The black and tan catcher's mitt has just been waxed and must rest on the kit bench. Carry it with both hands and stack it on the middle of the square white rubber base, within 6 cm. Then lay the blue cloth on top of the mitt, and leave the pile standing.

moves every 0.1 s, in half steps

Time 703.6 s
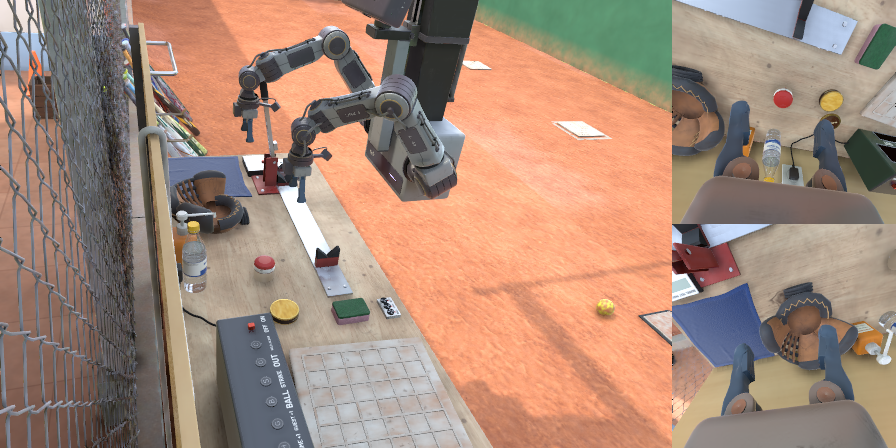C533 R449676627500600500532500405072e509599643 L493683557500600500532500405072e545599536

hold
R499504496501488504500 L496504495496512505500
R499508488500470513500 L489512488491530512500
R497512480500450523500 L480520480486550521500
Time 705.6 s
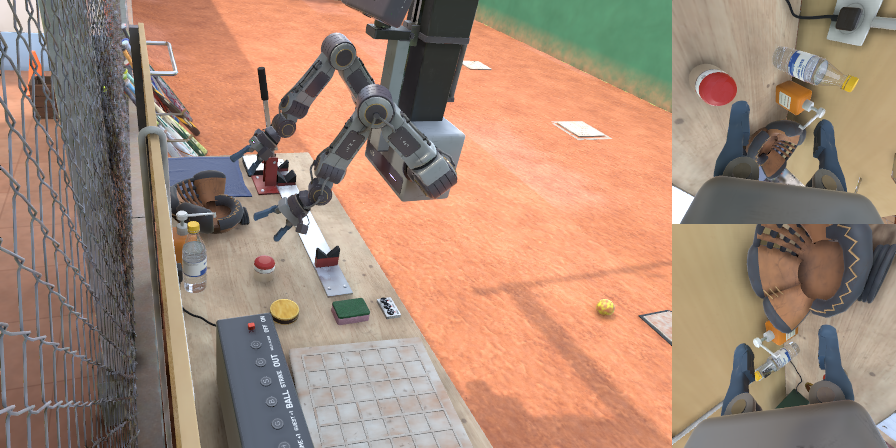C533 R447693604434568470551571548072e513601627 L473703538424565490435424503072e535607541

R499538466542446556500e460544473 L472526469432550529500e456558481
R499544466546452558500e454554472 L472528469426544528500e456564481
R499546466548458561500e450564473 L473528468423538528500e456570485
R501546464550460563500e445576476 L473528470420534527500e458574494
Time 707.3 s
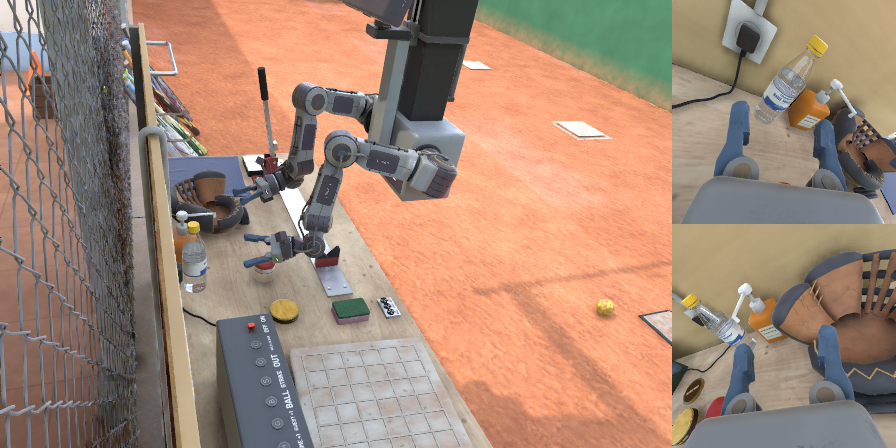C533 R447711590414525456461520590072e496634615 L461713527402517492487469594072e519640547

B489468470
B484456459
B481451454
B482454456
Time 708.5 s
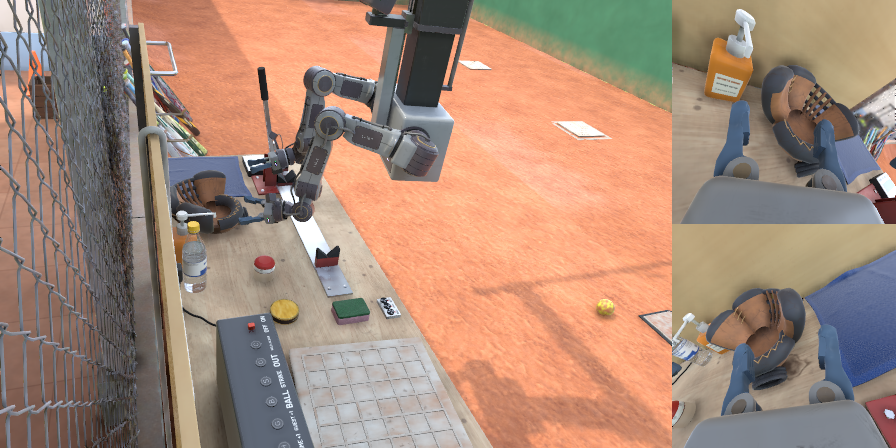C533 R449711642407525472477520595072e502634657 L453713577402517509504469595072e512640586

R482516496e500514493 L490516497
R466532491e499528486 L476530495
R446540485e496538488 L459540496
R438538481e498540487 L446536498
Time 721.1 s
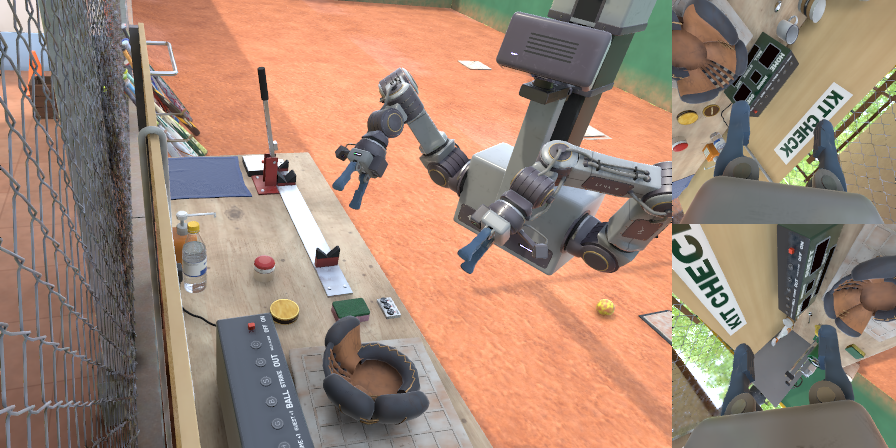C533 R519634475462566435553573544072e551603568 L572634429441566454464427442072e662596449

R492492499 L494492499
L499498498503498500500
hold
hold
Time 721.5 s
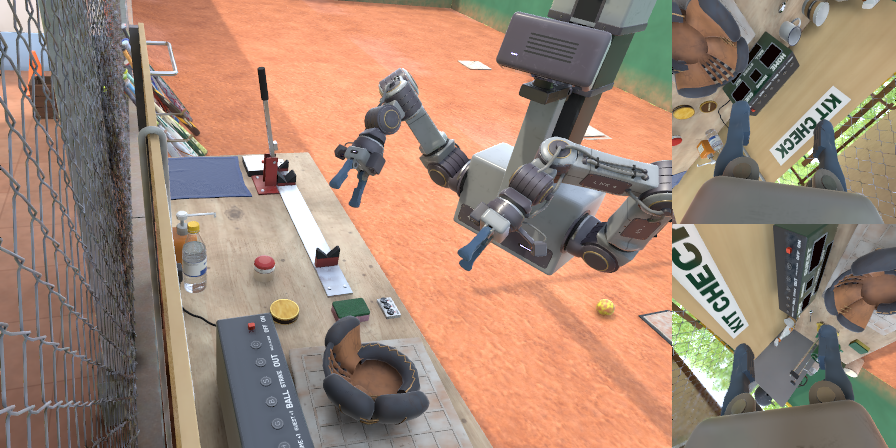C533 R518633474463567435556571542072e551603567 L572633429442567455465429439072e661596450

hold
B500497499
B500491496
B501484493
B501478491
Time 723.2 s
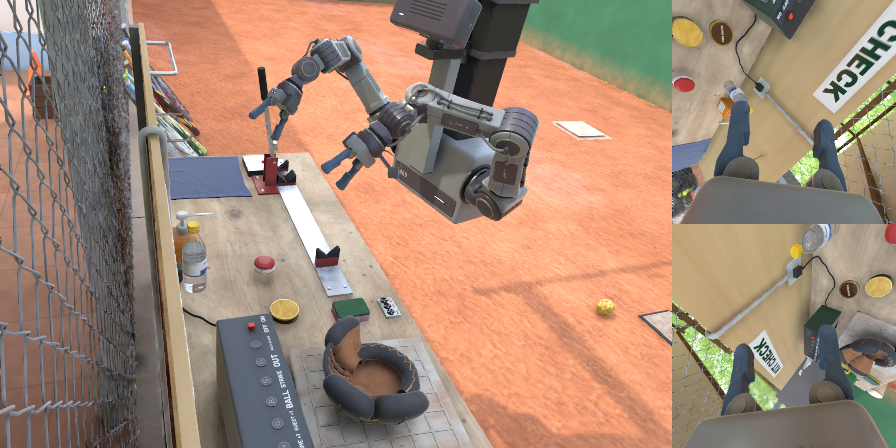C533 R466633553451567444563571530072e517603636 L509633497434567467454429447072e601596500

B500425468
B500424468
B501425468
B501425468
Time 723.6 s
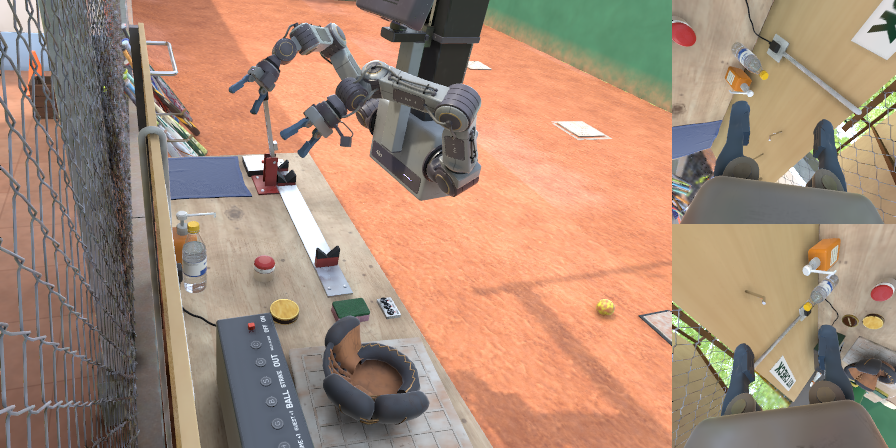C533 R447633592446567449566571524072e506603671 L485633533431567474449429452072e576596527

B501426469
R500500500 B500427469
B500429470
B501431471
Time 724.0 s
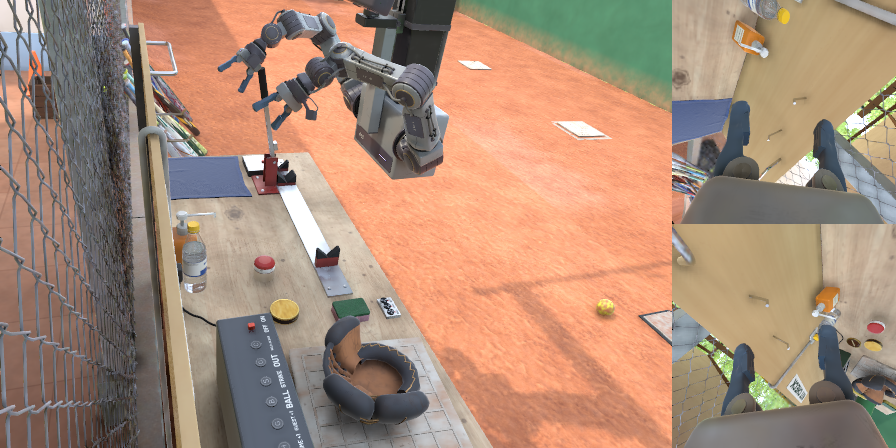C533 R432633632442567454568571518072e498603705 L464633570429567480445429457072e555596556

B501434472
B501438474
B501442476
B501446477
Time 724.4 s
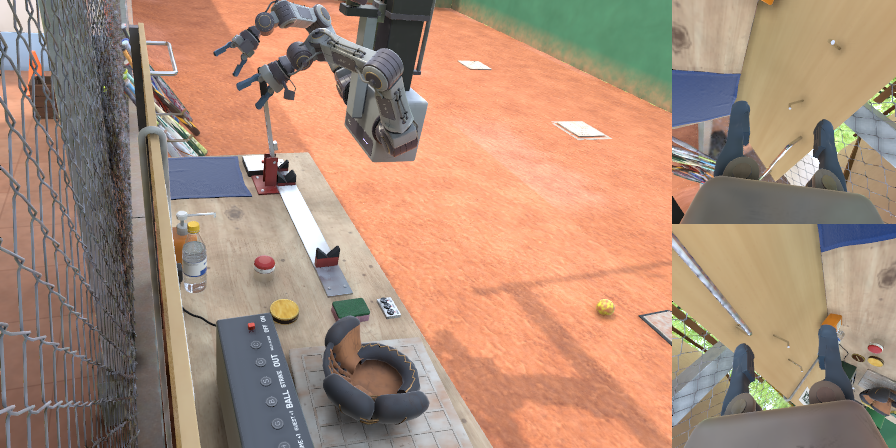C533 R423633668438567459569571512072e494603735 L450633603427567486442429461072e539596582

B501451479
B500456481
B500462484
B501468486
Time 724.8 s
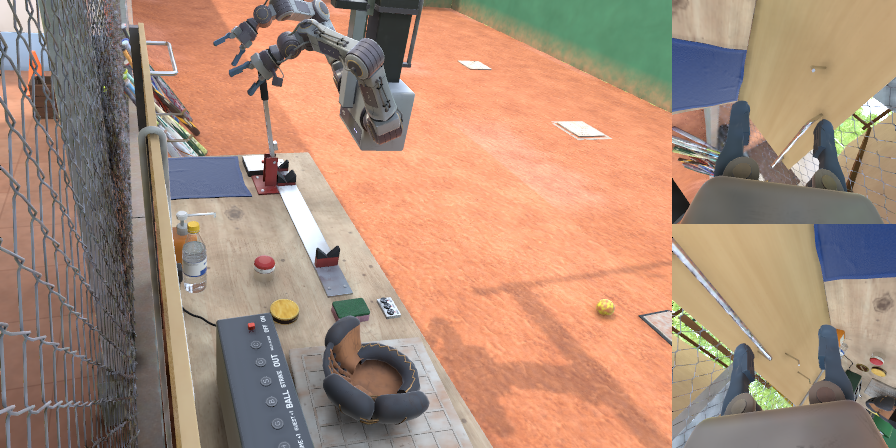C533 R418633694436567462569571509072e492603757 L441633627427567490439429465072e529596601

B501473489
B501479491
B500486494
B500492497
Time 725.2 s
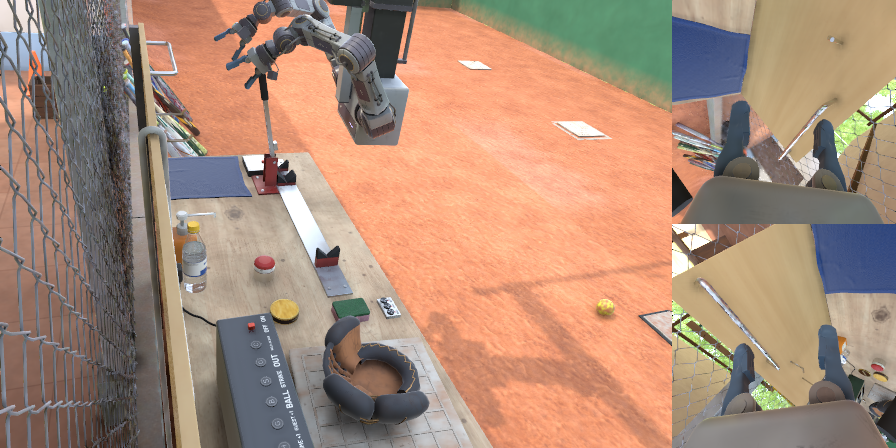C533 R416633706435567464570571507072e492603768 L437633639426567492439429466072e524596611

hold
hold
hold
R499534508501500492500 L501534504502500493500
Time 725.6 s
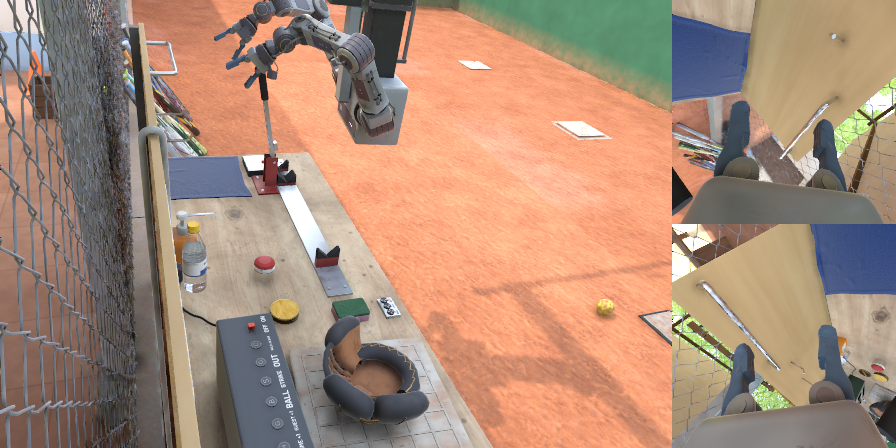C533 R416633707435567464570571506072e492603768 L437633640426567492438429466072e524596611

R496568515504502485500 L500568510506498485500
R494608525505502476500 L499606516510498477500
R494628529506502471500 L499628518512496473500
R494640532505502466500 L500640520516496471500
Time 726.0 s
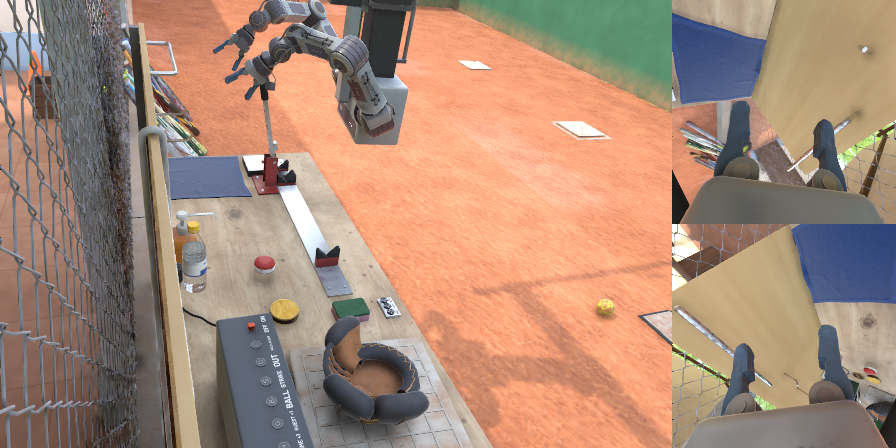C533 R415647710442574466577563507072e489607770 L437647642434575494432437463072e519599611

R495646534505502466500 L501646522514496469500e435550494
R495648534506502465500 L501646522516496468500
R494646535506502465500e453552498 L501646522516498468500
R494646535506504465500e451556492 L501646522516498468500
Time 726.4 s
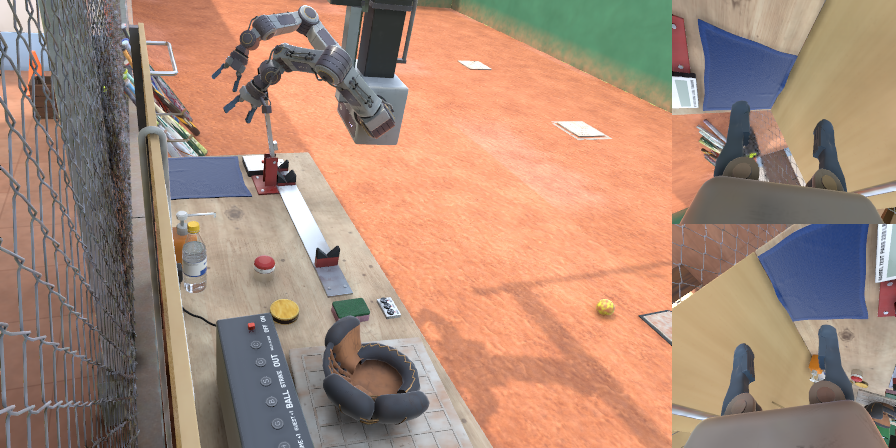C533 R414671715457585469588547508072e482614770 L437671645448585500423453456072e508607611

R492646533505504466500 L501646522514498469500
R494646535506504468500 L501646522514496469500
R494646535508502467500 L501644522514496469500
R495644534508502467500 L501644522514496469500
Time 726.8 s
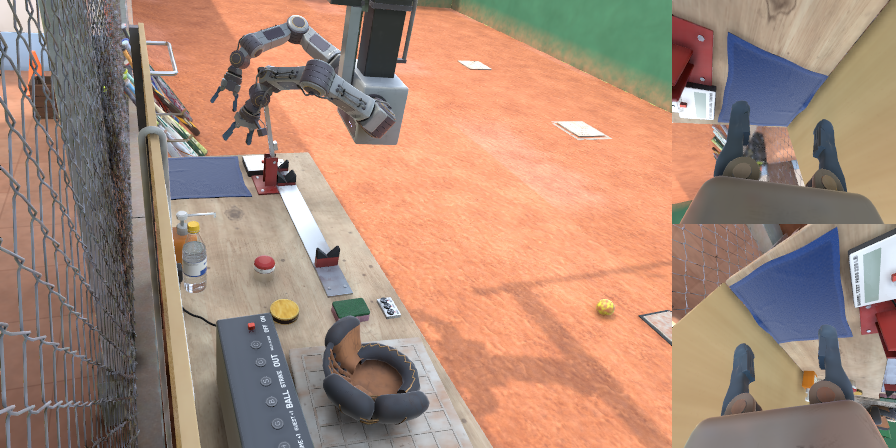C533 R412694721474593473595529507072e474623767 L437694649463593506418471452072e498619612

R495644534508502467500 L501644522516496471500
R495642534506504468500 L501640522516498471500
R494636532504504469500 L500634520514498472500e459600526
R494620529504502472500 L500620517514498475500
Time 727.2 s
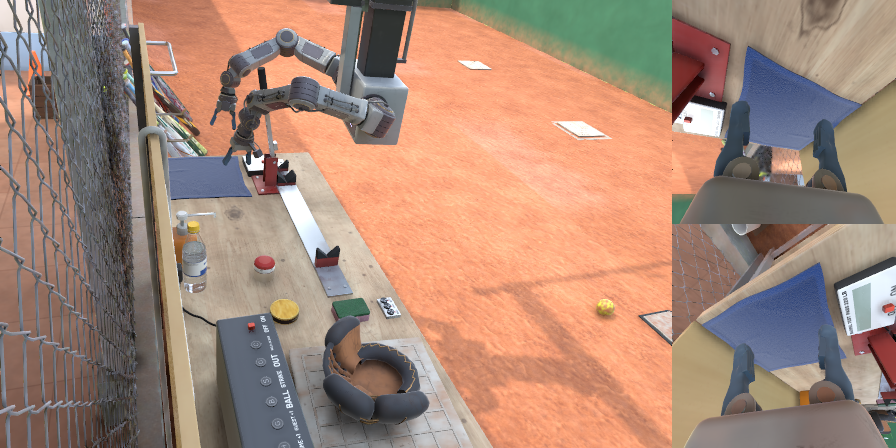C533 R412718726491597476599510507072e466636759 L437717653480597513415489449072e490633617

R495602524505502476500 L501602514512498479500
R498568514 L500568510508498487500
hold
hold
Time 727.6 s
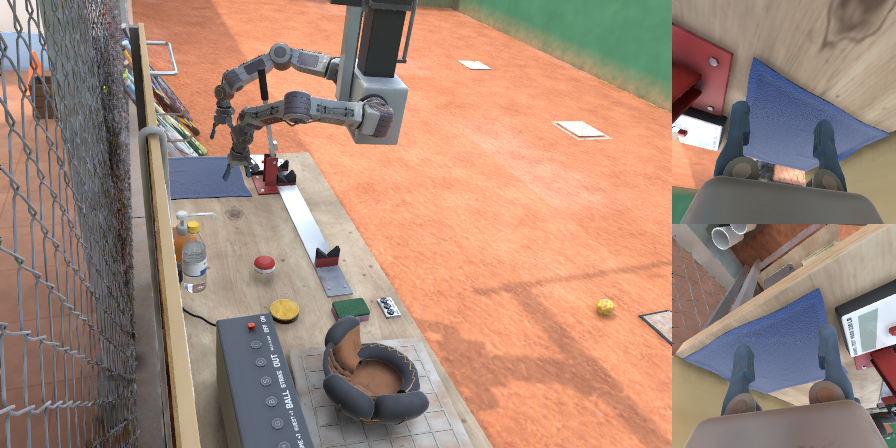C533 R411731729502598478600500506072e463646752 L437731654489598518415500447072e487644620

R498502501500500500500
hold
hold
hold
R508522484500502500500 L491522512500502500500
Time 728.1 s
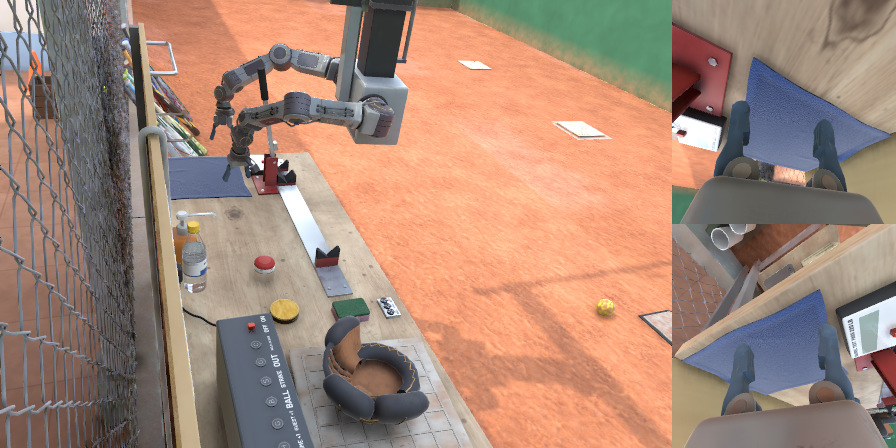C533 R411731729502598478600500506072e463647752 L437731655489598518415500447072e487644620

R516546468500504500500 L482546523500504500500
R524570455500506500500 L477570532500506500500
R525578456500506500500 L477580532
R518574467 L482576523500504500500
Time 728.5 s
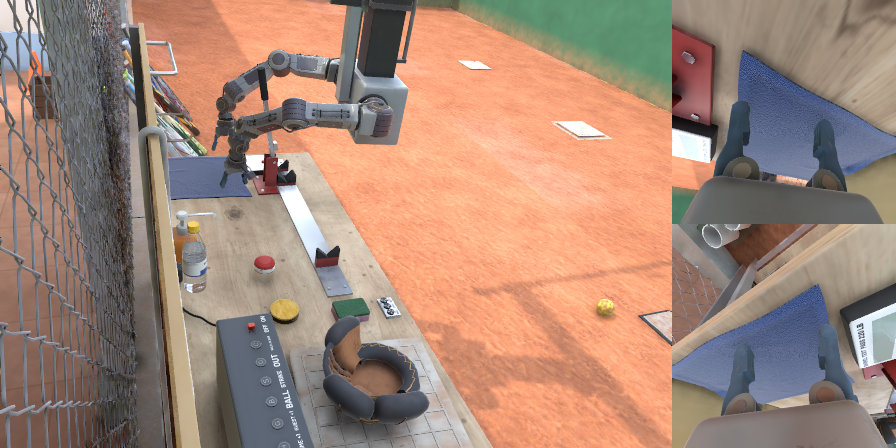C533 R415742723501598478600499503072e462652750 L433742659490598518414500450072e485653628

R510566480 L489568516
R506554491 L495554506
R502542496 L498542504
R502526499 L498526501
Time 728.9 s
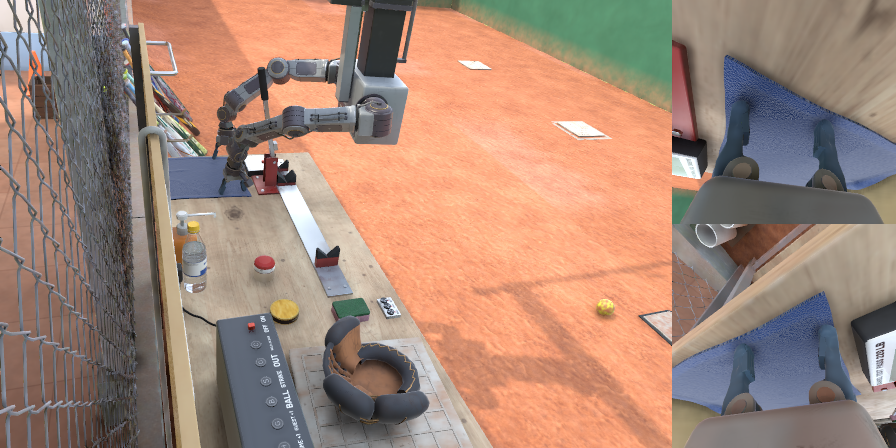C533 R415749721501597478600500503072e463658747 L432749660490598518413500450072e486661634

hold
hold
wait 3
R503516498500500500490 L502516503500500500490
R504514495500500500490 L502514506500500500490
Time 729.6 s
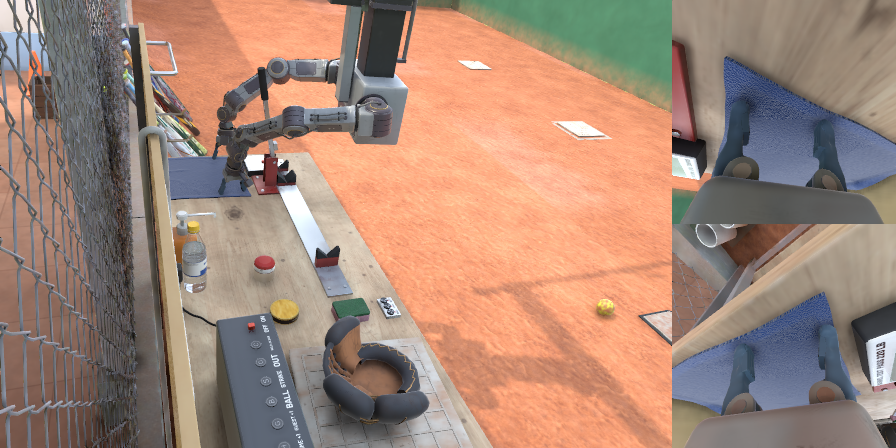C533 R415749721501598478600500503072e463658747 L432749660490598518413500450072e486661635

R504514492500500500490 L500514507500500500490
R506514491 L500514510501500502490
R509514488500500500490 L503516510501500502490
R512516489500500500490 L506516511501500502490
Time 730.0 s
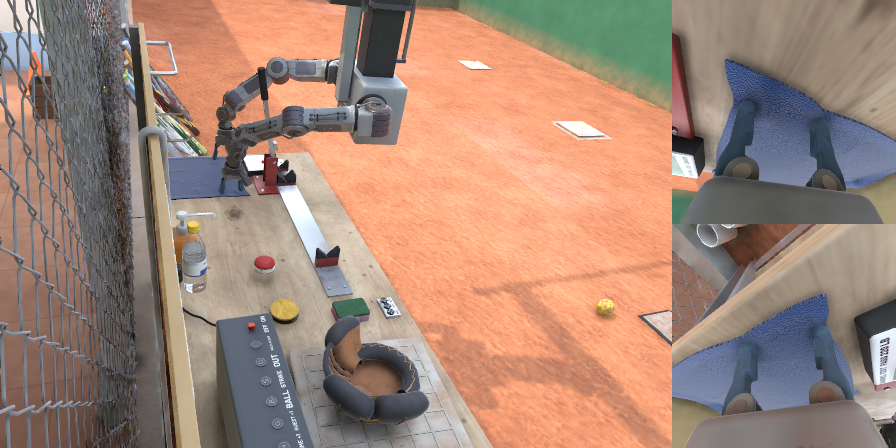C533 R414749720501598478600500502061e462658746 L431749661490598518413500450059e486662636

R512516489500500500490 L507516512500500500490
R512516489500498500490 L507518512500500500490
R512518489499498498490 L507518512500500500490
R512518489499500498490 L506518511500500500490
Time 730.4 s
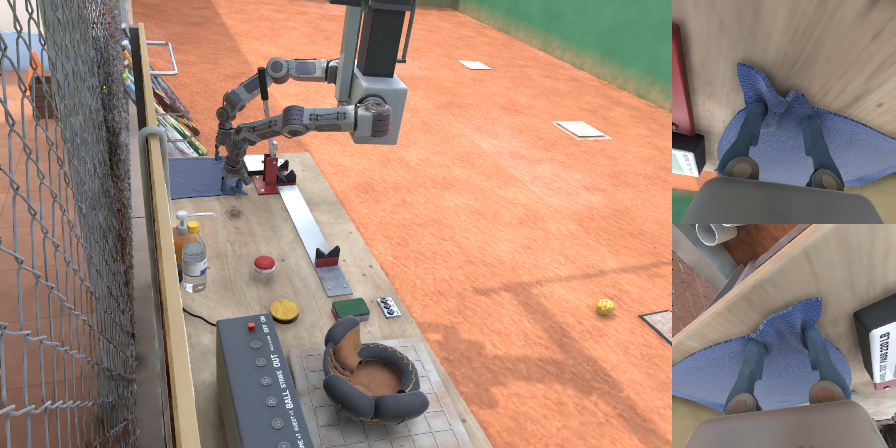C533 R415748719501598478600500502043e462658746 L431748663489598518413500450042e486662637

R513518490499500498490 L506518511500502500490
R513518490500500500490 L506518511500502500490
R512518493500500500490 L509518508500500500490
R511518494500500500490 L509518506502500499490
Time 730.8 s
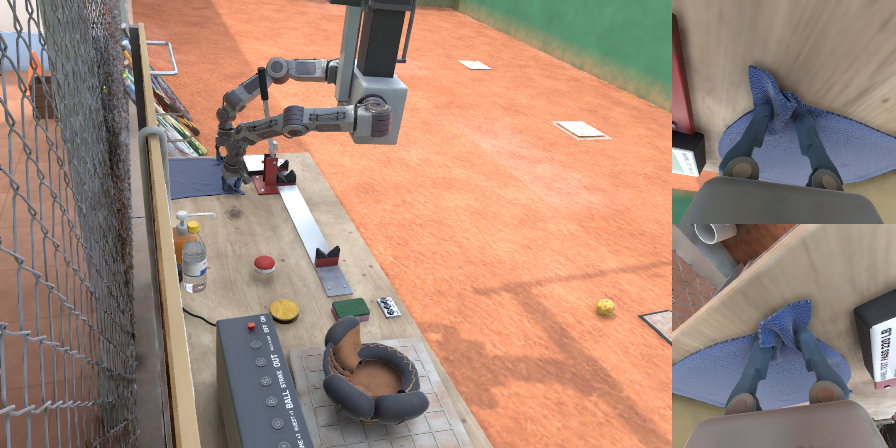C533 R415748718500598478600500502026e462658745 L430748664490598518413500450024e487663639

R510518497499500498490 L510518503502500499490
R512518499499500498490 L508518501500500500490
R510516500499500498491 L510518500500500500492
R510516500502500499494 L510516500500500500495
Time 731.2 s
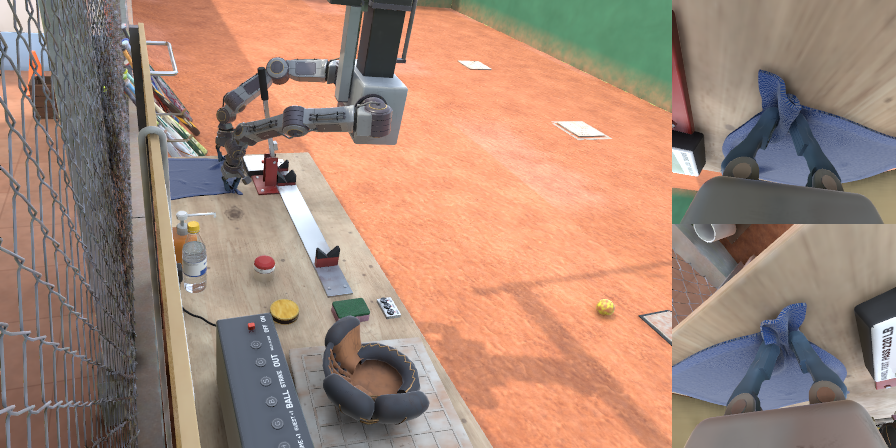C533 R415749717500597478600500502010e462658745 L430749665489598518413500450009e487663639

R510516500502500499495
hold
hold
hold
R510512500 L511512502
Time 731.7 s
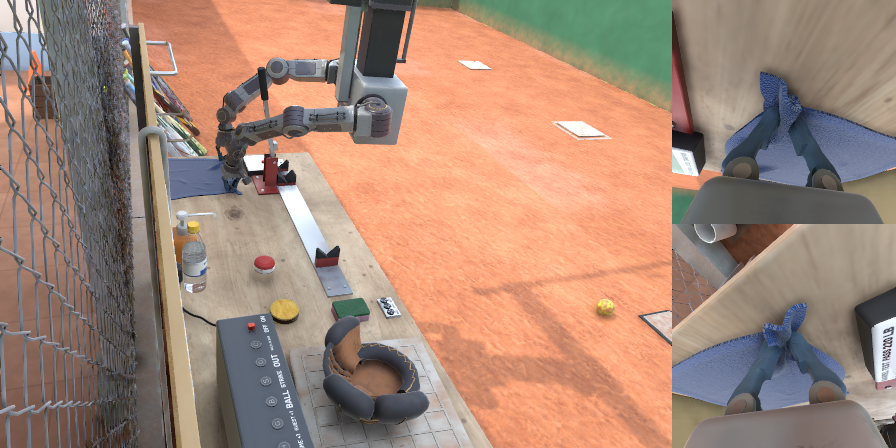C533 R415749717500598478600500502008e462658745 L430749665489598518413499450007e487663639

R512494496e500500507 L512496499
R512470489e500480510 L510472497
R510434477 L506436495
R502400469498500501500 L497402492
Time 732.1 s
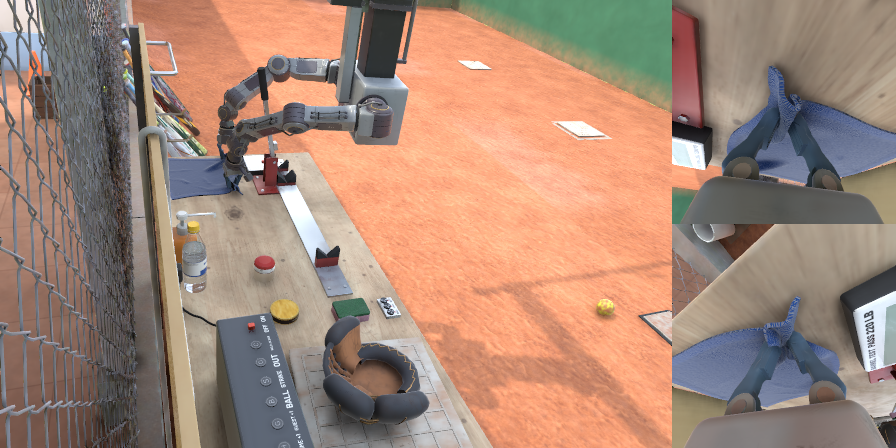C533 R417743715500598478600500502008e462656746 L431743664489598518413500450006e486659636

R497378460497498502500 L491380482500498503500e497408452
R497372452495498506500 L494372472500498507500
R492370443493498510500 L494370459500496513500
R485370436491498514500 L492370449500494517500
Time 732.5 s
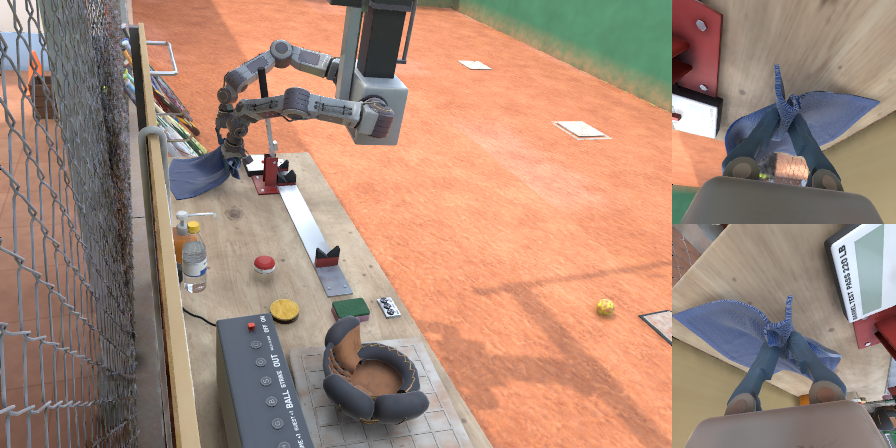C533 R416723707496597475600505503008e463642748 L430723659484597518414495449006e486644628

R481372432489496516500 L490372440498494521500
R481372432487496520500 L490372437497494522500
R482370436488496521500e516442495 L490370440495494524500e543420438
R482368443489496526500 L491366444494496525500
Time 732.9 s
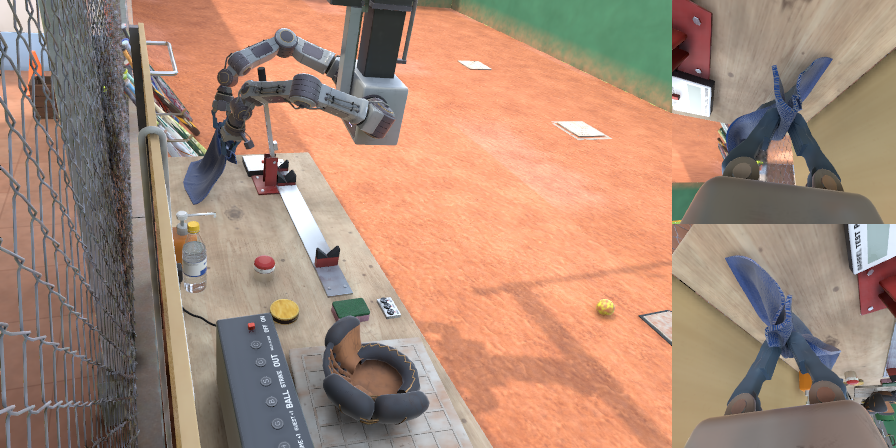C533 R412702697486594469599516504007e466631747 L428702650471595516417484446006e492629617

R484364455492496529500 L491364454490498527500
R487362462493496530500 L490360460487500530500
R488360471494496532500 L492358469486502531500
R492358476495496534500 L492358473484504529500
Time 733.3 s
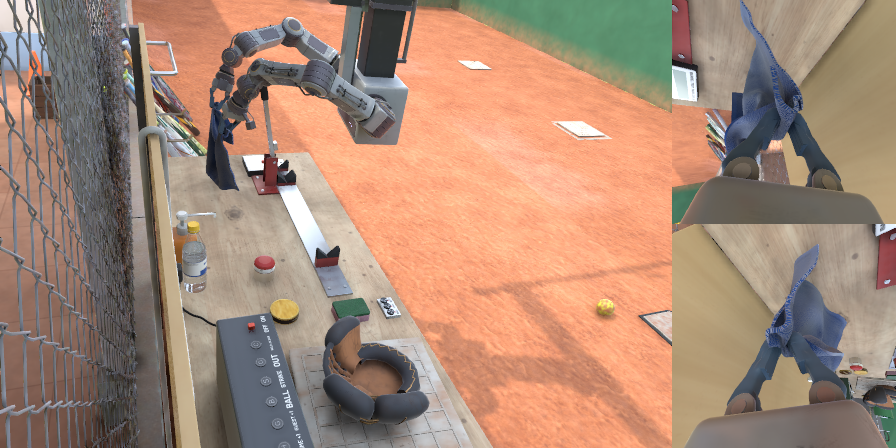C533 R410679691471589465594532505007e470621748 L426680643456589510421467448006e500617611

R492358479495496534500 L494360475483504528500
R493362480495496534500e536450505 L493362478483504528500e548446504
R491374482496496531500 L493374480485504526490
R495394484495496526500 L494392482485504524500
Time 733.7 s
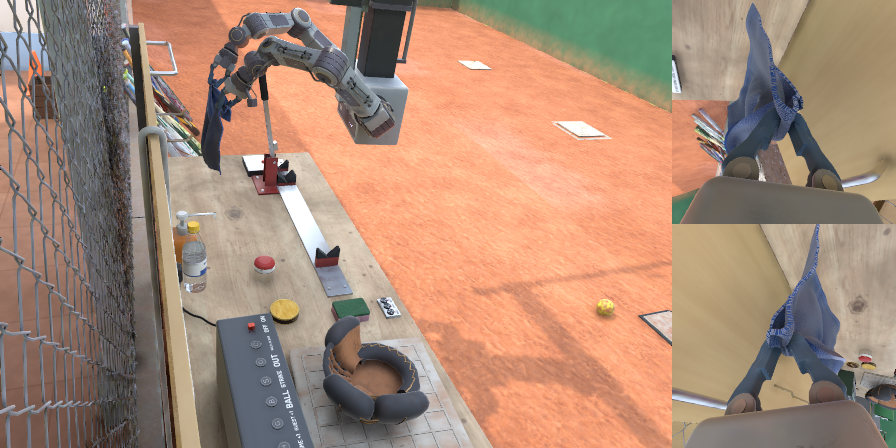C533 R409657687457582462587549506007e476612748 L425658640443582504426451453006e508607611

R497428490498498517500 L496428488
hold
R499488498501500504500 L499486498498500504500
hold
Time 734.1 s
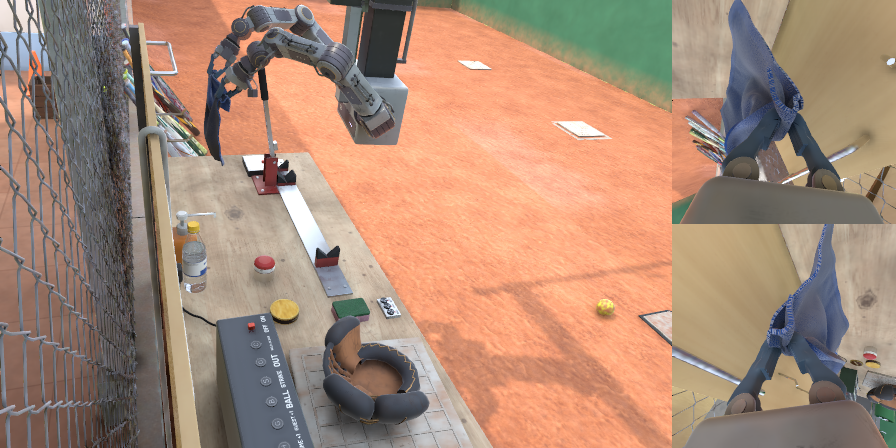C533 R409651686453579462584553507007e479609748 L425651639439580501428446456005e511604612

L500500500
hold
hold
hold
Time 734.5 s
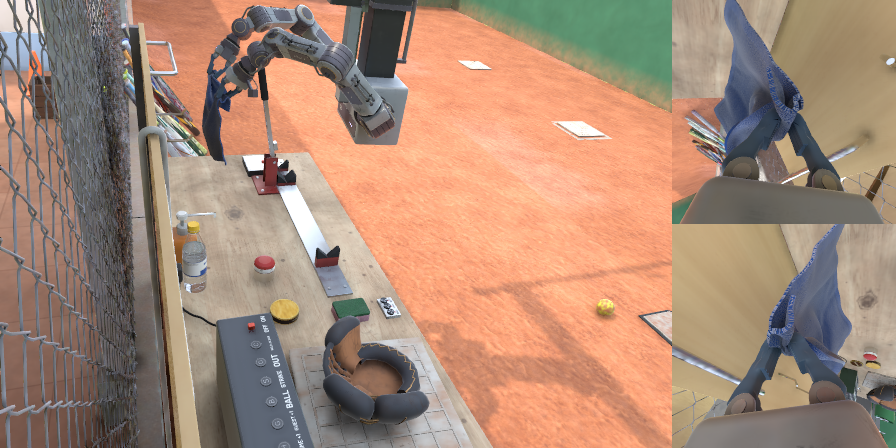C533 R409651686452579462584554507007e479609748 L425651639439579501428446456005e511604612

hold
B500503501
B499509502
B498515504
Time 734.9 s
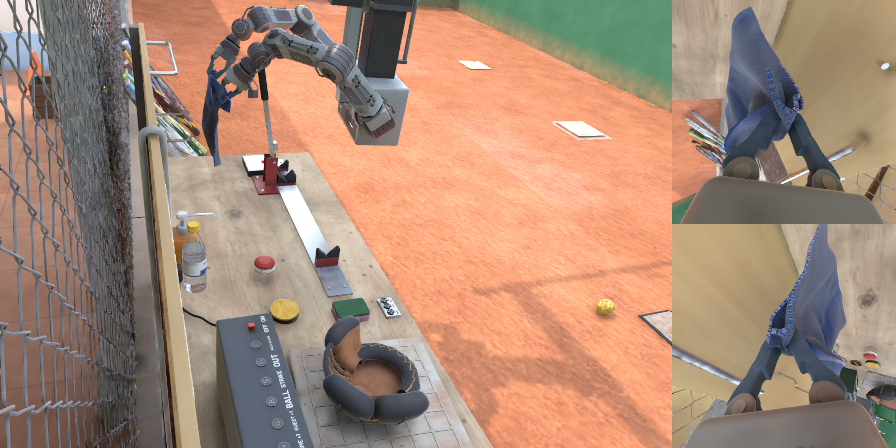C533 R409651684453579462584554507007e479609746 L426651636439579501429446455005e512604611

R500500497 B497521506
B497526507
B496532508
B495537509
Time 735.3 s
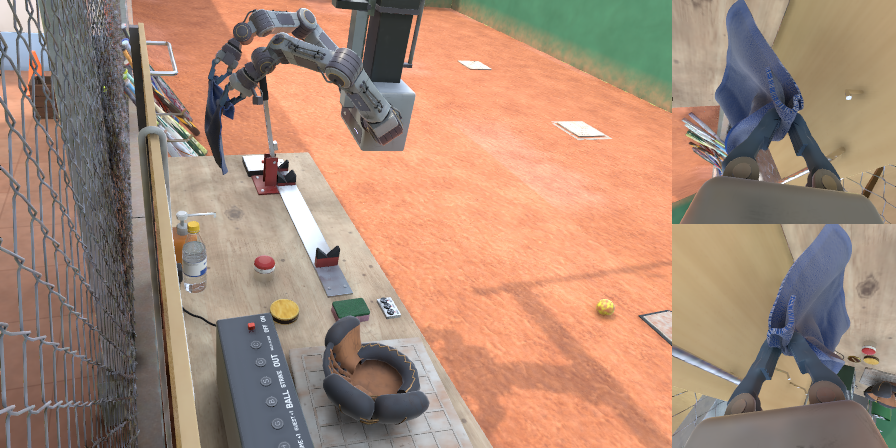C533 R413651670453579461584554509007e481609735 L431651622439579500430446454005e517604600

B495542511
B494547512
B493551514
B493555515
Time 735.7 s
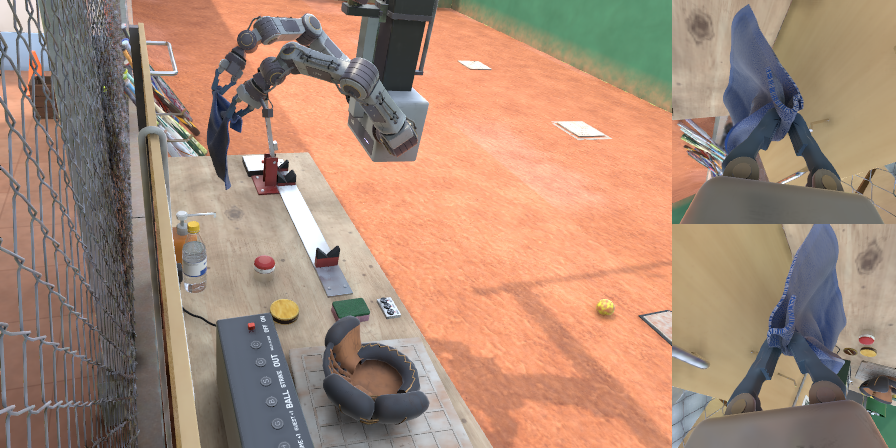C533 R421651645455579459583554512007e486609714 L441651599439579498431446451005e527604581

B493559516
B492563516
B491566517
B491569518
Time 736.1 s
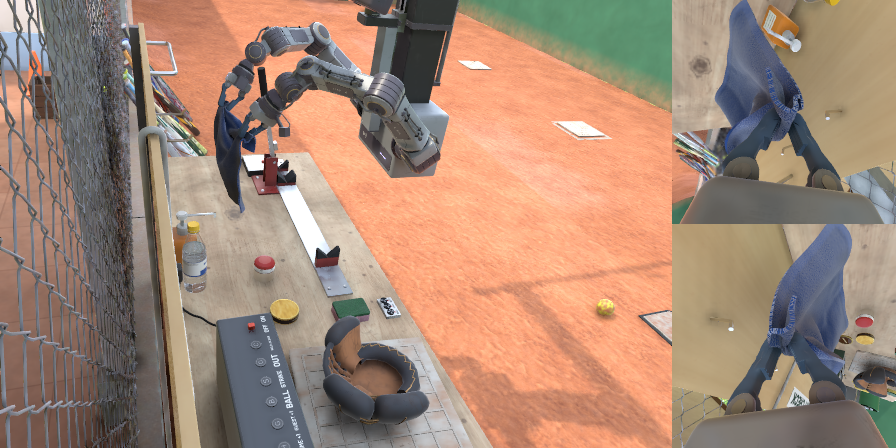C533 R433651614457579457583554516007e494609686 L455651568439579495434446448005e541604555

B491571519
B490573519
B490574519
B490575519
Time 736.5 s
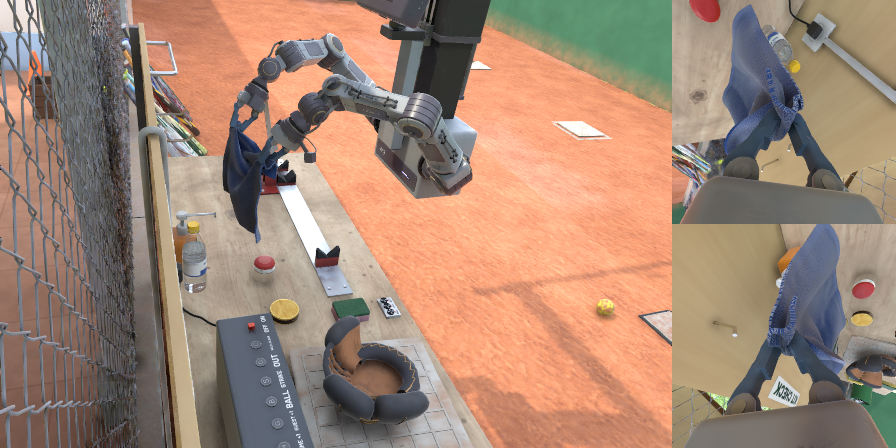C533 R448651578459579454582554520007e505609654 L472651534440579491437446445005e559604526

B490575520
B490575520
B490575520
B490575519
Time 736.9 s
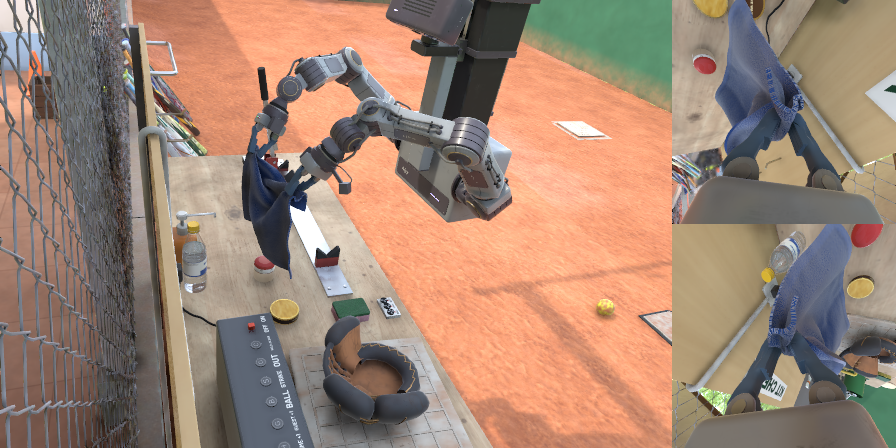C533 R466651542462579452580554525007e519609621 L493651499440579488440446441005e580604496

B490574519
B490572519
B490569519
B491567518
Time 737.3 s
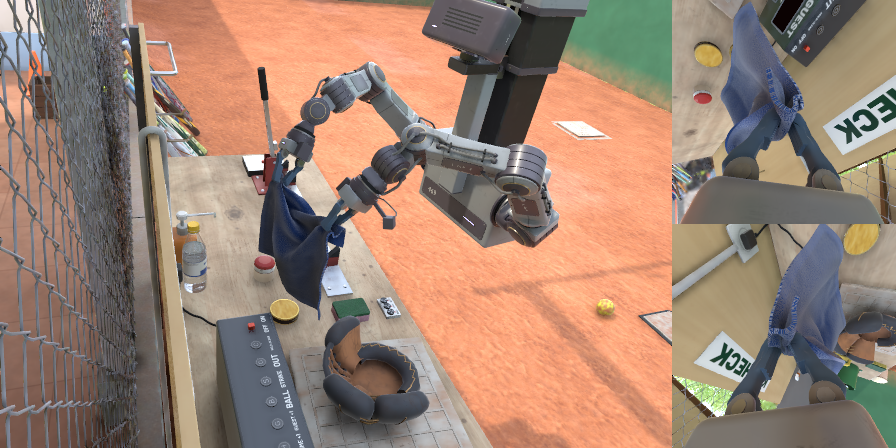C533 R485651509465579450579554530007e533609591 L514651468441579484443446438005e601604469

B492564517
B492561516
R500500500500498500500 B493557515
B493553513
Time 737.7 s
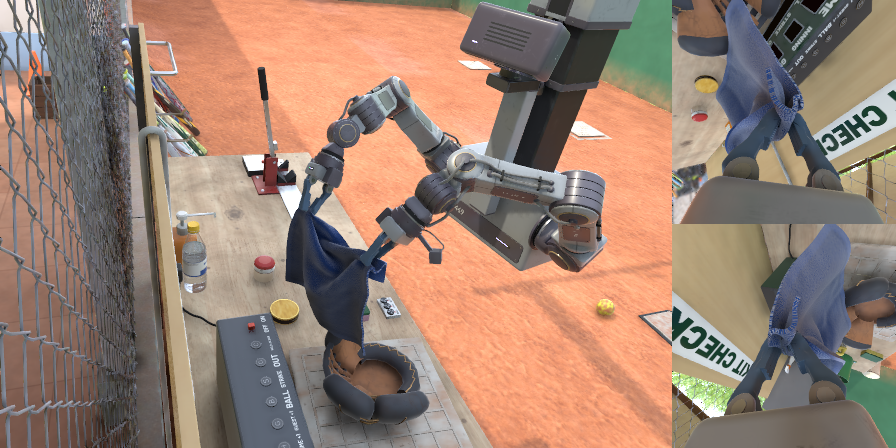C533 R502651482467579448577554533007e547609565 L533651442442579482446446435005e621604447

B494548512
B494544512
B495539511
B496534509
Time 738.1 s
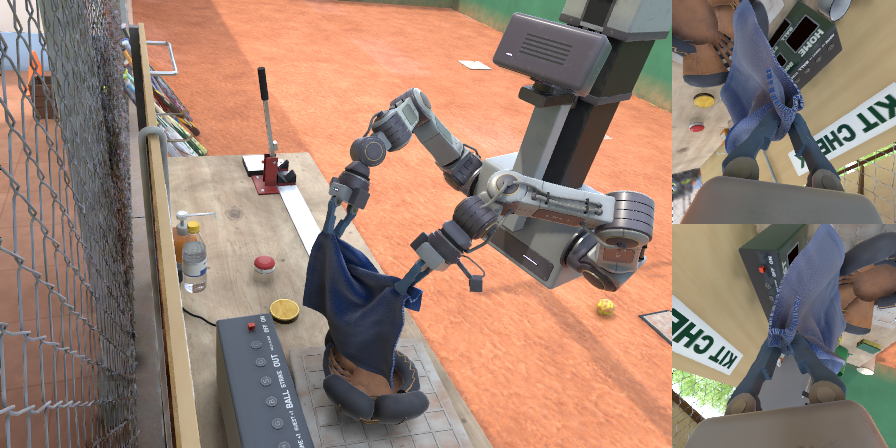C533 R515651463469579447576554536007e558609547 L548651425443579480449446433005e636604432

B497529507
B497524506
B498518505
B499512503
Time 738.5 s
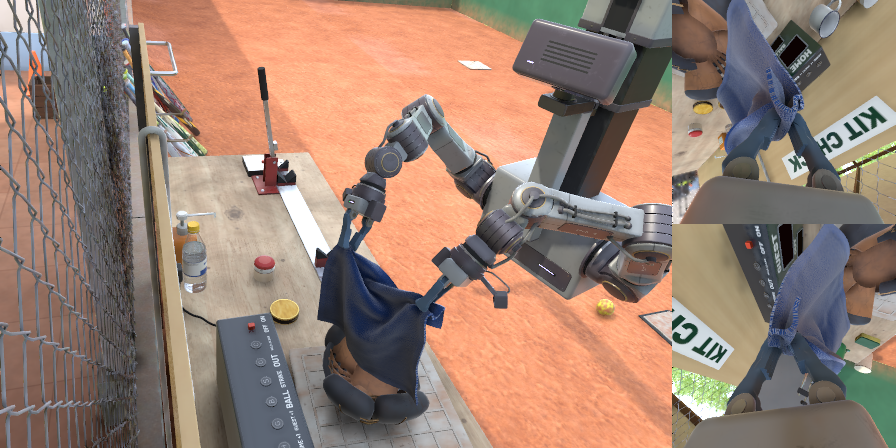C533 R522651454470579446576554537007e564609538 L555651416443579479450446433005e644604424

hold
R498498501
hold
hold
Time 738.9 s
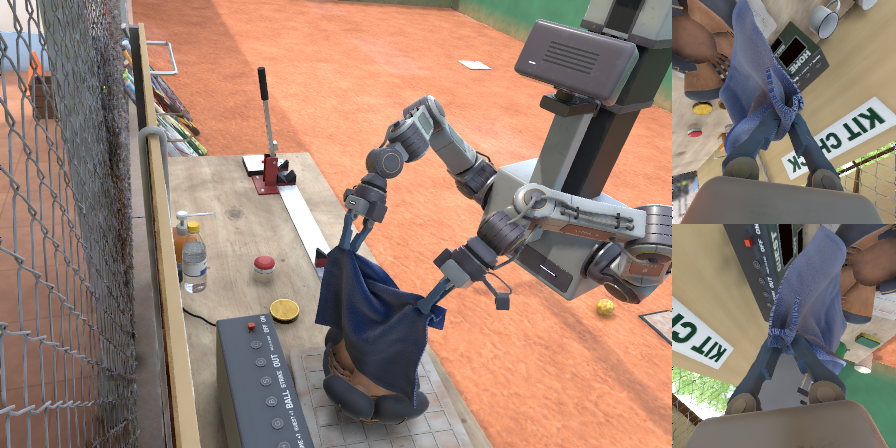C533 R522651454470579446575554537007e565609536 L555651416443579479450446433005e645604423

hold
hold
R476504481496498508500 L474504479492502506500
R452508459490498517500 L448508457485506514500
